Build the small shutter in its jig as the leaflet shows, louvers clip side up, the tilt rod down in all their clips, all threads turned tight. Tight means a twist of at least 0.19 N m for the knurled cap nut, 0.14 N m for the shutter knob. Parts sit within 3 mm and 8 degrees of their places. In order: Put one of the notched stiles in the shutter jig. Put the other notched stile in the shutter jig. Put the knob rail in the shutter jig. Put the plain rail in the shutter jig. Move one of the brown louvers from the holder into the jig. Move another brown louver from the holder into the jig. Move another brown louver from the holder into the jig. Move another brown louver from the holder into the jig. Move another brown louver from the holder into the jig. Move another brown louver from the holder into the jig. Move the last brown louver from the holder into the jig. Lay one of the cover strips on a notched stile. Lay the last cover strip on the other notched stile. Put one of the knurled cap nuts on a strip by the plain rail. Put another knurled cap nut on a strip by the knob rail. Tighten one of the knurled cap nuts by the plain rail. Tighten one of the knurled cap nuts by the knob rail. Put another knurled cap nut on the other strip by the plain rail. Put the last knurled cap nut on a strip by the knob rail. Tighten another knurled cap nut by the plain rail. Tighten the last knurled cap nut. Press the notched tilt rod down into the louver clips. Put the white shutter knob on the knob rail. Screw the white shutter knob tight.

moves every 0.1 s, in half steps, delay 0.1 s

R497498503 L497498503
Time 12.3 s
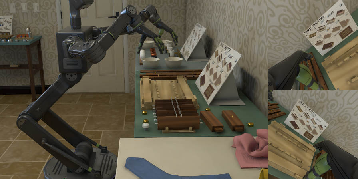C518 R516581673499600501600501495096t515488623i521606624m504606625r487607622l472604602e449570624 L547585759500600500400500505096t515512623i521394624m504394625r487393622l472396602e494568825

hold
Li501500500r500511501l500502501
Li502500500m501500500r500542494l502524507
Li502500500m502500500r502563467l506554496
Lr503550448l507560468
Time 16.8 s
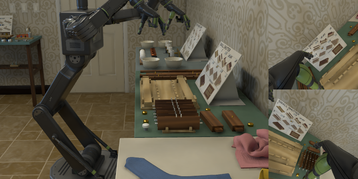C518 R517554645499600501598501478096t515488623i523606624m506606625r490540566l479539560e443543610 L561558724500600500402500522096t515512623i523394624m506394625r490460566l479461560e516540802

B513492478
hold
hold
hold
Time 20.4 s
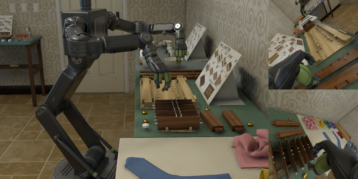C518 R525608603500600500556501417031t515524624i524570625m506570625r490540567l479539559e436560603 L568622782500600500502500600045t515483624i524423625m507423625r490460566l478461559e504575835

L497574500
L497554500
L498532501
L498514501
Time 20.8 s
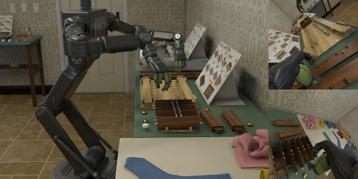C518 R525608603500600500556501417031t515524624i524570625m506570625r490540567l479539559e436560603 L569635782500600500502500600045t515483624i524423625m507423625r490460566l478461559e504579834

hold
hold
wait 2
R497498500 L497496500
R497496500 L497494500
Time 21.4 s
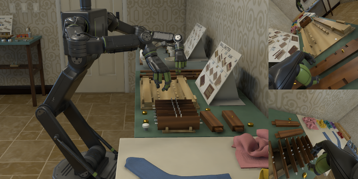C518 R525608603500600500556501417031t515524624i524570625m506570625r490540567l479539559e436560603 L568636782500600500502500600045t515483624i524423625m507423625r490460566l478461559e504580833

hold
hold
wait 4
L500500497t500501500i500499500m499499500
L502502493502500499500
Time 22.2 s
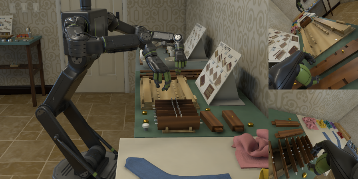C518 R525608603500600500556501417031t515524624i524570625m506570625r490540567l479539559e436560603 L569636781500600500502500600045t515483624i524423625m507423625r490460566l478461559e504580833

L502502490
L501502492
L499500496
L499500498e504494499
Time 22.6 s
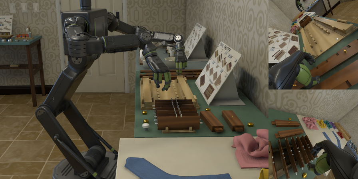C518 R525608602500600500556501417031t515524624i524570625m506570625r490540567l479539559e436560603 L569636780500600501502499600047t515484624i524422625m506422625r490460566l478461559e505580832

L497508500
L498518501
L498524501
L498524501
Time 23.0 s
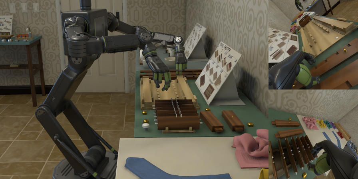C518 R525608603500600500556501417031t515524624i524570625m506570625r490540567l479539559e436560603 L569640780500600501502499600047t515484624i524422625m506422625r490460566l478461559e505581831

L497516500
L499508498
L499504496
L498500491
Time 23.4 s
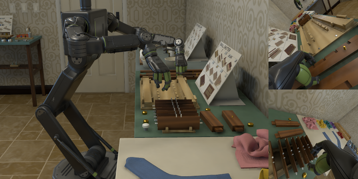C518 R525608603500600500556501417031t515524624i524570625m506570625r490540567l479539559e436560603 L569643779501600500502500600048t515485624i524422625m506422625r490460566l478461559e505582830

L497498490
L497496490
L498494494
L497492497
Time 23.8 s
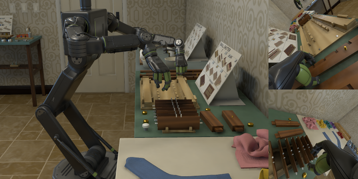C518 R525608603500600500556501417031t515524624i524570625m506570625r490540567l479539559e436560603 L569643778501600501501499600047t515485624i524422625m506424625r490460566l478461559e505582830

L498492501t500499501m501497501
R497498500 L499494508
Lt500498500
Lt500499500m500501500
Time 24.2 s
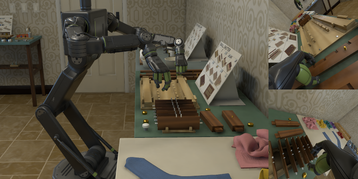C518 R525608602500600501556501417031t515524624i524570625m506570625r490540567l479539559e436560603 L569642779501600500502500600047t515484625i524422625m507421626r490460566l478461559e505582830

hold
Lt500501500
L497498503
hold
L498498501
hold
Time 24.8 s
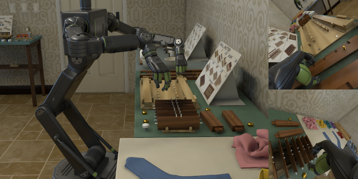C518 R525608602500600500556501417031t515524624i524570625m506570625r490540567l479539559e436560603 L569642779501600500502499600047t515484625i524422625m507422626r490460566l478461559e505582830

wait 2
L498502501
L498506504502502499500
hold
L497502503
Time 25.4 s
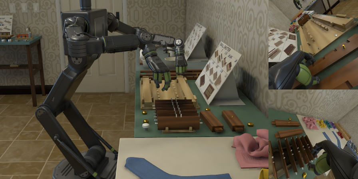C518 R525608602500600500556501417031t515524624i524570625m506570625r490540567l479539559e436560603 L569643779501600501502499600047t515484625i524422625m507422626r490460566l478461559e505582830

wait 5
L498500501
Lt500501499
hold
hold
Lt500496500i500505500m500506499
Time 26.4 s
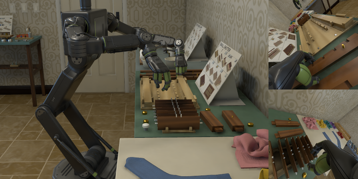C518 R525608602500600501556501417031t515524624i524570625m506570625r490540567l479539559e436560603 L569644779501600501502499600046t515484624i524422625m507422626r490460566l478461559e505583830

Lm500506500
Li500505500m500505500
Lt500497500i500505500m500498500
Lt500501500i499500500m500501499
Lt501489498i499505499m499507498r500499499l501500499
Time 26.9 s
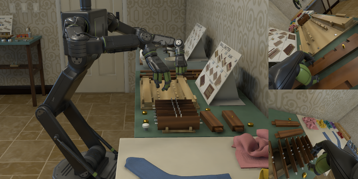C518 R525608602500600501556501417031t515524624i524570625m506570625r490540567l479539559e436560603 L569644779501600501502499600039t515481624i524427625m507426625r490460566l478461559e505583830

Lt502477495i499510498m499513497r500500497l501500497
Lt502470491i499515496m499515495
L497490500r500500497l501500497
L497476500t502470491i498516496m500516495r500500497
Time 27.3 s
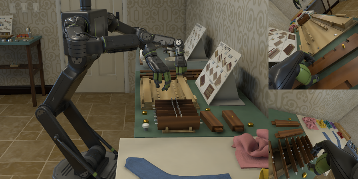C518 R525608602500600500556501417031t515524624i524570625m506570625r490540567l479539559e436560603 L569644780501600501503499600035t515478624i524429625m506429625r490460563l479461556e505582830

L498454501r500500497l501499498
L498432501r500500497l500500498
L492422491498496501500
L481430477498486501500t503469490i499514496r500499497l500500498
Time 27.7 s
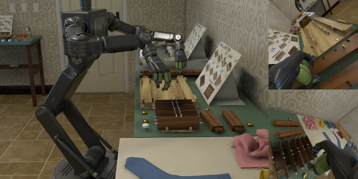C518 R525608603500600500556501417031t515524624i524570625m506570625r490540567l479539559e436560603 L569631779501600501501499600034t515478624i523429625m507429625r490460559l479461554e504578833

L470450463497476500500
L460478450497470500500e478488528
L454494442497466500500r499499499l500499499e482492522
L455496441497464500500e485496517
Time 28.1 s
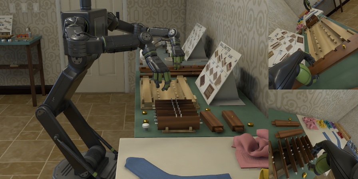C518 R525607603500600500556501417031t515524624i524570625m506570625r490540567l479539559e436560603 L562625770501600500483500599034t515478624i524430625m507429625r490459557l479460552e501575838

L454498439497464500500
L454496442496464498500r500498499l500499499
L452496441494464499500
L452498441496464501500
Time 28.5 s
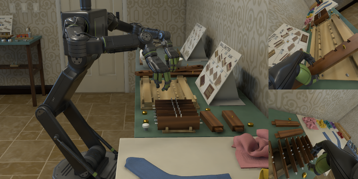C518 R525608602500600501556501417031t515524624i524570625m506570625r490540567l479539559e436560603 L551625755503600498454503589034t515478624i524430625m507429625r490457556l478459551e498576841

L453498438497464500500
L455496441497464497500
L452496441497462497500
L455496441496462498500
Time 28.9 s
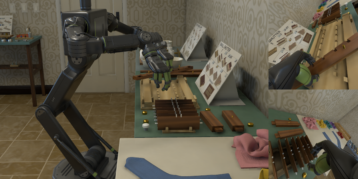C518 R525608602500600501556501417031t515524624i524570625m506570625r490540567l479539559e436560603 L541625741505600496432506573034t515478624i524430625m507429625r490457556l478459551e501584834

L455498441497464500500
L454498439499464498500
L455498441499464496500
L455496441499464496500
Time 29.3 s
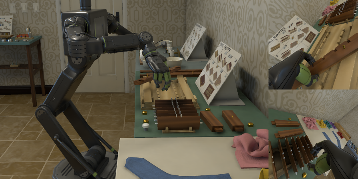C518 R525608602500600501556501417031t515524624i524570625m506570625r490540567l479539559e436560603 L532625728507600496415509551034t515478624i524430625m507429625r490457556l478459551e504596818

L452496441499464498500
L452496441499464498500
L452498441500464497500e497534384
L454498442500464497500e490524385
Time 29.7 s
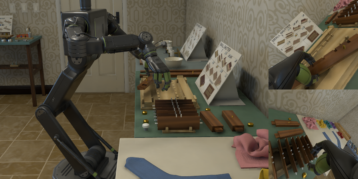C518 R525608602500600501556501417031t515524624i524570625m506570625r490540567l479539559e436560603 L523625716510599497405510529034t515478624i524430625m507429625r490457556l478459551e504604800

L458494441497470497500e445550390
L466496455497476497500t504469490m499516494e378586396
L473502473502478499500e360580412
L482512487502484499500e408542446
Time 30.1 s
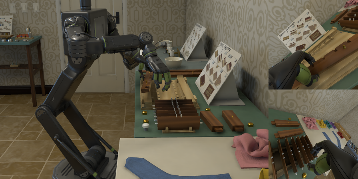C518 R525608602500600501556501417031t515524624i524570625m506570625r490540567l479539559e436560603 L515625704512599498401512505034t515478624i524429625m507429625r490457556l478459551e484620772

L491516492502492499500e459514481
L499514498e488504497
Le497500500
hold
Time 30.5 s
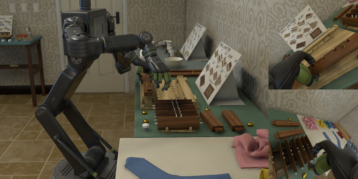C518 R525608602500600501556501417031t515524624i524570625m506570625r490540567l479539559e436560603 L514628703512599500401512502034t516479624i524429625m507429625r490457556l478459551e478622769

hold
hold
hold
hold
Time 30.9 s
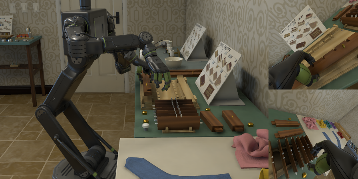C518 R525608602500600501556501417031t515524624i524570625m506570625r490540567l479539559e436560603 L514628703512599500401512502034t516479624i524429625m507430625r490457556l478459551e478622769

hold
hold
hold
L500496503
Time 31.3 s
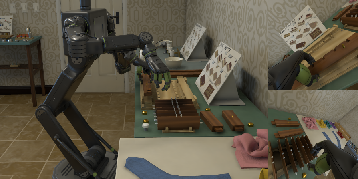C518 R525608602500600501556501417031t515524624i524570625m506570625r490540567l479539559e436560603 L514628703512599500401512502034t516479624i524429625m507430625r490457556l478459551e478622769

hold
hold
hold
hold
hold
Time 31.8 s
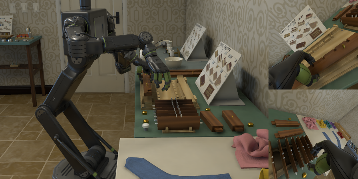C518 R525608602500600501556501417031t515524624i524570625m506570625r490540567l479539559e436560603 L514628703512599500401512502034t516479624i524429625m507430625r490457556l478459551e478622769

hold
L501500502
L503506500503500500500
L503510500
L501512502
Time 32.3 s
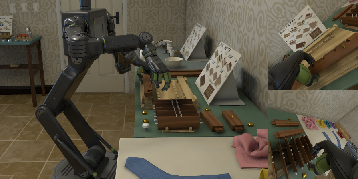C518 R525608602500600501556501417031t515524624i524570625m506570625r490540567l479539559e436560603 L514629703512599501401512502034t516479624i524429625m507430625r490457556l478459551e478622769

L500514503
L497514503500500500500
L497512503
L497508503
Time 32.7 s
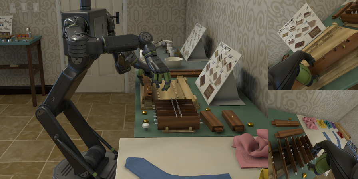C518 R525608602500600501556501417031t515524624i524570625m506570625r490540567l479539559e436560603 L515633702512599501401512502034t516479624i524429625m507430625r490457556l478459551e477623771

L495502504500500503500
L494500502501500504500
L497500503501500507500
L500502503499500511500
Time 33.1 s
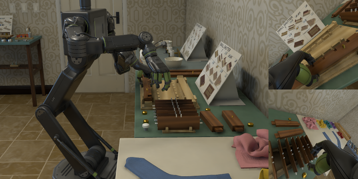C518 R525608602500600501556501417031t515524624i524570625m506570625r490540567l479539559e436560603 L514634702509600502400509502034t516479624i524429625m507430625r490457556l478459551e476623771

L503502503500500513500e511496494
L504502502500500513500
Le513494497
L498500501500500503500
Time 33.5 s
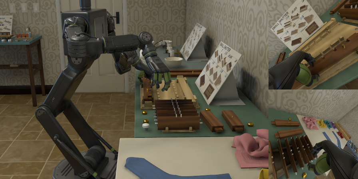C518 R525608602500600501556501417031t515524624i524570625m506570625r490540567l479539559e436560603 L514635703501600502400501502034t516478624i524429625m507429625r490457556l478459551e478623770

L500498503
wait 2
L498498501t501476494i499510498m499512496
Lt500492499i500503500m500504499
Lt500501500i500499500m500499500
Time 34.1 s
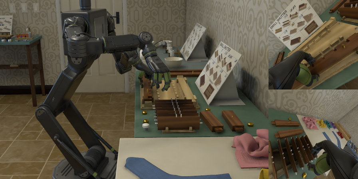C518 R525608602500600501556501417031t515524624i524570625m506570625r490540567l479539559e436560603 L514636703500600502400500502035t516479624i524429625m507429625r490457556l478459551e479622770

Lt500503500i500497500m500497500
Lt500505500i500495500m500495500
Lt500506500i500493500m500494500r500502504l500501504
Lt500503500i500497500m500496500r500501503l500501503
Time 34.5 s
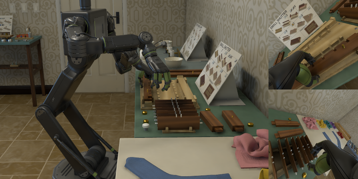C518 R525608602500600501556501417031t515524624i524570625m506570625r490540567l479539559e436560603 L514636702500600502400500502046t515484624i524423625m507424626r490458557l478459552e479622770

L500498503r500502507l501502505
L500496503t500499500l500500503
L500484503r500500504l500500503
L501468507500502500500r500500502l500500502e522490495
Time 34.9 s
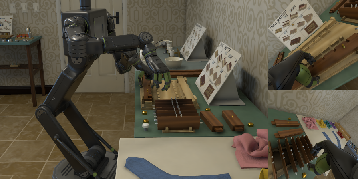C518 R525608602500600501556501417031t515524624i524570625m506570625r490540567l479539559e436560603 L514634703500600502400500502048t515485624i524422625m507422626r490459564l478460557e479622770

L510454522500510500500r500500502e525490506
L522448544500520500500l501500501e511498520
L535460569500532500500l501500501e518500560
L546476589498540501500e528496598
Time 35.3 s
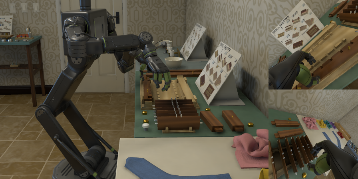C518 R525608602500600501556501417031t515524624i524570625m506570625r490540567l479539559e436560603 L518626709500600502401499513048t515484624i524422625m507422626r490459565l479460558e482621772

L553488598498544501500l500501501e524490619
L552496597500546500500e513482625
L551498595499546498500e506472626
L550498594497546500500
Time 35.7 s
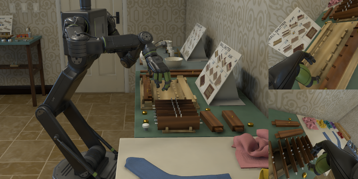C518 R525608603500600501556501417031t515524624i524570625m506570625r490540567l479539559e436560603 L529624730500600502411499546048t515484624i524422625m507422626r490459566l479461559e487619797

L551498595498546501500
L551500595498544501500
L552500597498544501500
L549498596500546500500
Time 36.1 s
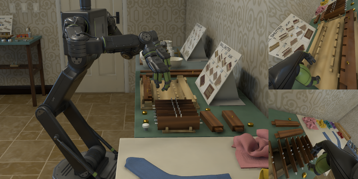C518 R525608602500600501556501417031t515524624i524570625m506570625r490540567l479539559e436560603 L542624753500600501435499576048t515484624i524422625m507422626r490459566l478461559e486606827

L551498595499546498500
L551498595497546500500e508462535
L552496597498546501500
L550500594500546500500
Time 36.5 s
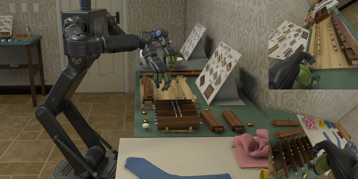C518 R525608602500600501556501417031t515524624i524570625m506570625r490540567l479539559e436560603 L554623774500600501465500594048t515484624i524422625m507422626r490459566l478461559e488596836

L548508592500546500500
L547518588500544500500
L537536568502534499500
L522550544502522499500
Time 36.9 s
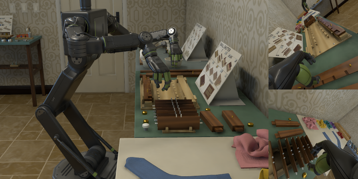C518 R525608603500600500556501417031t515524624i524570625m506570625r490540567l479539559e436560603 L564628793500600500495500600048t515484624i524422625m507422626r490459566l478461559e495591834

L509546521502512499500
L501532507
L497514500
hold
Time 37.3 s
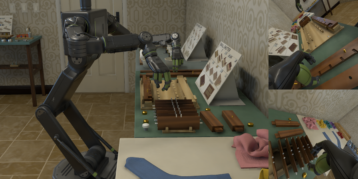C518 R525608603500600500556501417031t515524624i524570625m506570625r490540567l479539559e436560603 L565636796501600500501500600048t515484624i524422625m507422626r490459566l478461559e496593832

L497500500
hold
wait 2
L497496500
hold
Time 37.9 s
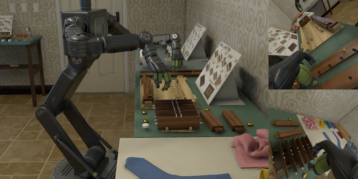C518 R525608602500600500556501417031t515524624i524570625m506570625r490540567l479539559e436560603 L565636795501600501500499600048t515484624i524422625m507422626r490459566l478461559e496593832

hold
L499498498
hold
hold
hold
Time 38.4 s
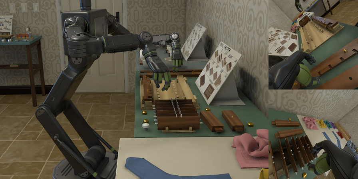C518 R525608603500600500556501417031t515524624i524570625m506570625r490540567l479539559e436560603 L565636795501600501500499600048t515484624i524422625m507422626r490459566l478461559e496593832

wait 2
L497502500
L497506500
L498514501
L498522501
L497526500
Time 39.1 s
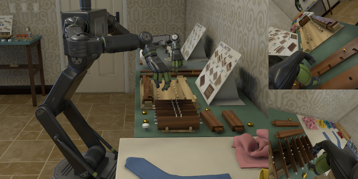C518 R525608603500600500556501417031t515524624i524570625m506570625r490540567l479539559e436560603 L565638795501600501501499600048t515484624i524422625m507422626r490459566l478461559e496593831

L497524500
L498518501
L498510501
hold
